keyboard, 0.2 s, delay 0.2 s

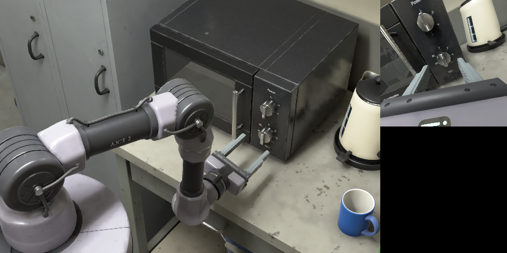R 128 1202 1148, 62 6 78, 76 21 -62, 66. Camera 1297, -2 70 72, 100 3 0

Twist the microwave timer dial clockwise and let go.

-
